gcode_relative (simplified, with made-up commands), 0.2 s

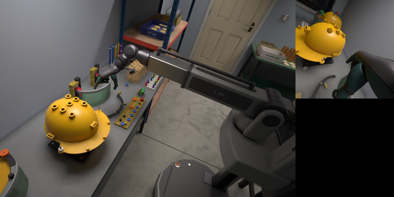R 772 88 231, 6 8 -99, 72 68 10, 57, tips 15 -4 122, 15 99 120, 6 37 87, -8 32 78, -18 33 70. Base. Camera 395 671 782, 18 -74 -65, -91 -38 18

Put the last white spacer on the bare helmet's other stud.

G91 G1 X-9.2 Y2.6 Z-23.1 A2.8 B2.7 C-4.6 S44.0
M100 (thumb) 0.1 7.4 0.1
M100 (index) 0.3 -3.5 0.9
